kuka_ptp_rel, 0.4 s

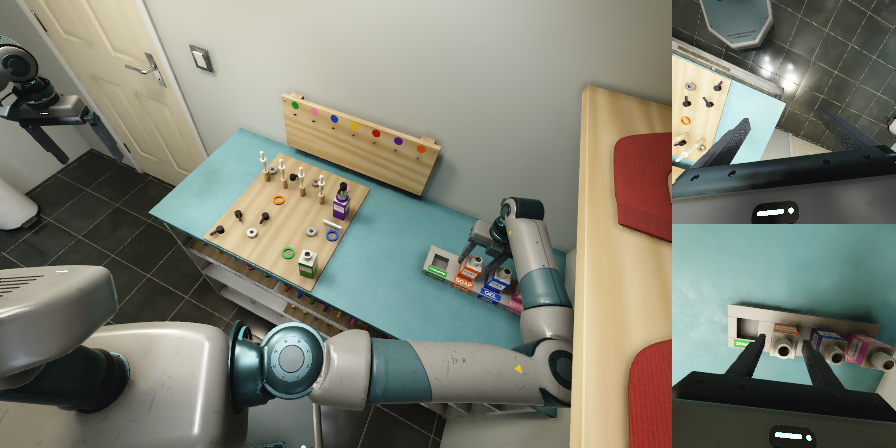R joints 100 103 -97 90 -92 92 21, 334 -770 98, 0 0 -100, -55 -84 0, 68. L joints 118 41 -102 86 -70 98 -136, 640 288 307, 0 0 -100, 0 100 0, 128. Torso joints 704. Base. Camera -26 -279 894, 56 -9 -82, -11 -99 4

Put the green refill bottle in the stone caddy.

R: PTP_REL {A1 4.71, A2 -0.53, A3 5.26, A4 6.08, A5 0.72, A6 10.12, A7 5.28}
L: PTP_REL {A1 -0.05, A2 0.02, A3 -0.02, A4 0.03, A5 -0.03, A6 -0.05, A7 0.00}
